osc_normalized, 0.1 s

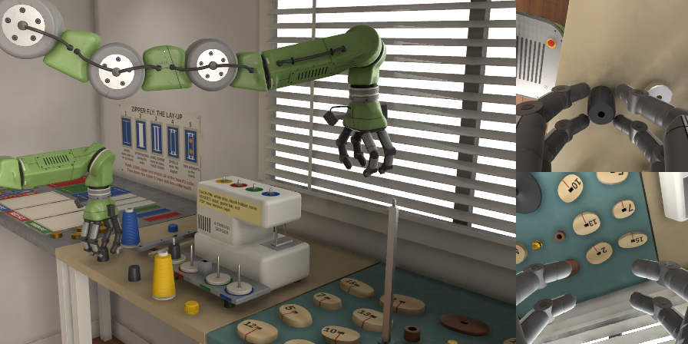R 642 -528 332, 10 0 -99, 34 94 4, 54, tips 18 -35 135, 18 35 134, -18 35 135, -18 -35 135. L 401 164 29, 0 0 -100, 97 25 0, 24, tips 18 20 147, 18 -20 147, -18 -21 146, -18 20 147. Base. Camera -379 -1277 606, 67 71 -22, 73 -69 1

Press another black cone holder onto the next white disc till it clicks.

[0.000, 0.000, 0.000, 0.000, 0.000, 0.000, 0.15, 0.000, 0.000, 0.000, 0.000, 0.000, 0.000, 0.000, 0.000, 0.000, 0.000, 0.000, 0.000, -0.004, 0.000, -0.003, 0.001, 0.008, 0.000, 0.77, 0.000, -0.008, 0.000, 0.000, 0.008, 0.000, 0.000, 0.000, 0.000, 0.000, -0.006, 0.000, 0.000, 0.000, 0.000]
